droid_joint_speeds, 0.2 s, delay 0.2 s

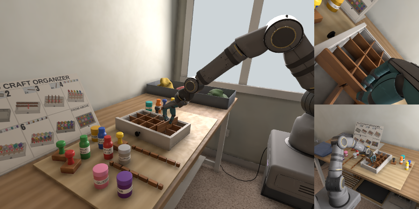R joints -29 36 -27 102 19 11 -1, 576 38 82, -1 -3 -100, 99 -12 -1, 0, tips 12 33 104, 17 44 104, 3 45 105. Torso joints 506. Base. Camera 240 722 421, 48 -82 -32, -85 -52 4

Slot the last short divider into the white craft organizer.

[0.01, 0.11, 0.04, -0.02, 0.01, -0.09, 0.03, 1.00, 0.000, 0.000, 0.000, 0.000, 0.000, 0.000, 0.000, 0.000, 0.000, 0.000, 0.000, 0.000, 0.00]
